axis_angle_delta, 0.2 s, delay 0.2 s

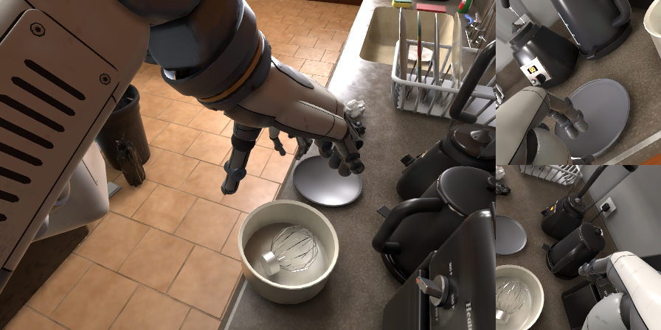R 335 -290 364, 0 0 -100, 100 0 0, 96, tips 15 -12 123, 21 106 124, 4 106 125, -13 107 122, -28 104 102. L 524 -7 74, 13 -16 -98, -69 70 -21, 26, tips 15 -26 124, 24 -68 125, 6 -68 125, -10 -40 66, -21 -39 59. Camera 221 -479 588, 26 65 -71, 92 -38 -2

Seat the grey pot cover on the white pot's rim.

right position: 0.0 0.0 0.0
left position: 1.0 -0.5 -3.4; rotation: 0.71 0.70 0.01 2.4; thumb: 0.0 0.0 0.0; index: 0.0 0.0 0.0; middle: 0.0 0.0 0.0; ring: 0.0 0.0 0.0; little: 0.0 0.0 0.0
